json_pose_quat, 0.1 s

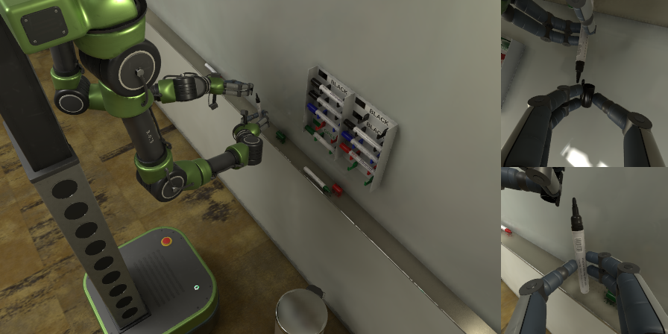R 570 0 81, 86 49 -17, 52 -81 27, 11, tips 0 -18 145, 12 10 147, -12 10 147. L 558 61 173, 87 -43 -23, 34 87 -35, 13, tips 0 19 144, 12 -10 146, -12 -11 147. Base. Camera -117 -976 1153, 36 56 -75, 83 -56 -2
{"right": {"position": [0.570, 0.000, 0.081], "rotation": [0.078, -0.706, -0.294, -0.639], "gripper": 0.011, "thumb": [0.000, -0.018, 0.145], "index": [0.012, 0.010, 0.147], "middle": [-0.012, 0.010, 0.147]}, "left": {"position": [0.558, 0.061, 0.173], "rotation": [0.570, 0.033, 0.782, -0.250], "gripper": 0.013, "thumb": [0.000, 0.019, 0.144], "index": [0.012, -0.010, 0.146], "middle": [-0.012, -0.011, 0.147]}, "base": [0.000, 0.000, 0.000]}

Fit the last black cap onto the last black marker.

{"right": {"position": [0.580, -0.005, 0.075], "rotation": [0.192, -0.680, -0.227, -0.670], "gripper": 0.000, "thumb": [0.000, -0.010, 0.142], "index": [0.012, 0.003, 0.143], "middle": [-0.012, 0.003, 0.144]}, "left": {"position": [0.568, 0.022, 0.184], "rotation": [0.638, 0.169, 0.717, -0.225], "gripper": 0.000, "thumb": [0.000, 0.014, 0.143], "index": [0.012, -0.004, 0.143], "middle": [-0.012, -0.007, 0.145]}}
